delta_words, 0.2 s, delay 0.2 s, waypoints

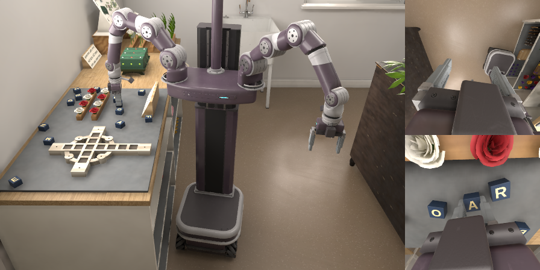R -472 894 1705, 1 100 -1, -16 1 99, 35. L 482 772 1086, 0 100 0, -98 0 18, 94. Base. Camera 932, 0 55 84, 100 0 0

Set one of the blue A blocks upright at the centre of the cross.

R up 2 near 1 tipaway 0 close 34 L near 1 B500500500
